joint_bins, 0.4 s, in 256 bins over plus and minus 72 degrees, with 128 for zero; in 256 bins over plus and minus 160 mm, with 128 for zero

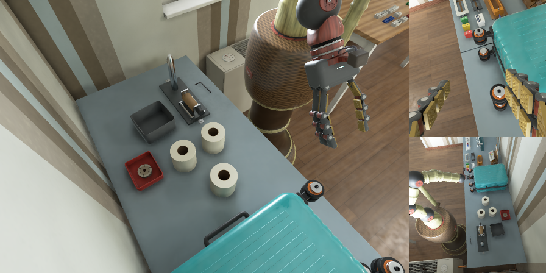R joints -54 -12 49 100 74 32 83, 251 546 389, -13 68 -72, 99 4 -15, 80. Torso joints 321. Base. Camera 652 736 828, -17 -54 -83, -95 32 -2

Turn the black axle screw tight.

done
